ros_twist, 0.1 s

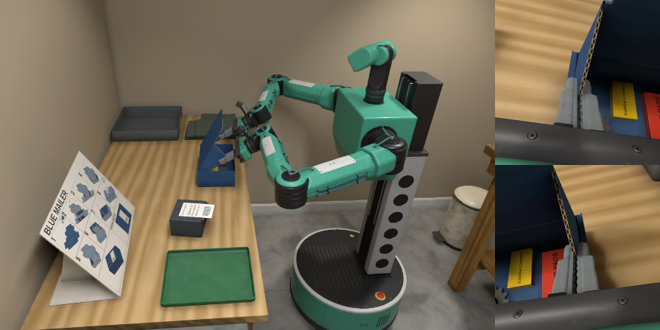R 646 -198 126, 86 -3 -52, -4 -100 -1, 2. L 650 26 127, 86 -2 -52, -2 -100 1, 2. Base. Camera 662 1304 880, -8 -85 -52, -100 8 2

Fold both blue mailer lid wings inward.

right_twist: {linear: {x: -0.024, y: -0.004, z: -0.037}, angular: {x: -0.03, y: -0.40, z: 0.07}}
right_gripper: {position: 0.022}
left_twist: {linear: {x: -0.025, y: 0.002, z: -0.040}, angular: {x: 0.03, y: -0.42, z: -0.06}}
left_gripper: {position: 0.000}
cmd_vel: {linear: {x: 0.000, y: 0.000}, angular: {z: 0.00}}
